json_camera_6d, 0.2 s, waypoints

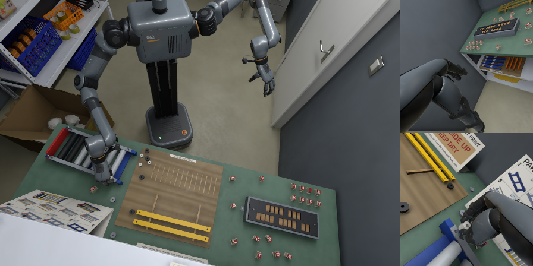R -456 227 1041, -8 43 90, 13 90 -42, 10, tips 17 33 123, 25 61 124, 6 58 124, -13 42 57. L 318 -249 1099, -9 43 90, -67 -69 26, 96, tips 17 13 122, 29 -106 123, 6 -107 125, -18 -107 121. Base. Camera 1178, 9 -43 -90
{"right": {"position": [-0.456, 0.227, 1.041], "rotation": [0.987, -0.086, 0.133, 0.134, 0.897, -0.422], "gripper": 0.010, "thumb": [0.017, 0.033, 0.123], "index": [0.025, 0.061, 0.124], "middle": [0.006, 0.058, 0.124], "ring": [-0.013, 0.042, 0.057]}, "left": {"position": [0.318, -0.249, 1.099], "rotation": [-0.736, 0.578, -0.352, -0.670, -0.694, 0.262], "gripper": 0.096, "thumb": [0.017, 0.013, 0.122], "index": [0.029, -0.106, 0.123], "middle": [0.006, -0.107, 0.125], "ring": [-0.018, -0.107, 0.121]}, "base": [0.000, 0.000, 0.000]}

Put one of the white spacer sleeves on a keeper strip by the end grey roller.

{"right": {"position": [-0.458, 0.234, 1.056], "rotation": [0.987, -0.085, 0.133, 0.134, 0.897, -0.422], "gripper": 0.000, "thumb": [0.017, 0.039, 0.121], "index": [0.025, 0.058, 0.123], "middle": [0.006, 0.054, 0.123], "ring": [-0.013, 0.042, 0.057]}, "left": {"position": [0.318, -0.249, 1.099], "rotation": [-0.736, 0.578, -0.351, -0.670, -0.694, 0.262], "gripper": 0.096, "thumb": [0.017, 0.013, 0.122], "index": [0.029, -0.106, 0.123], "middle": [0.006, -0.107, 0.125], "ring": [-0.018, -0.107, 0.121]}, "base": [0.000, 0.000, -0.001]}
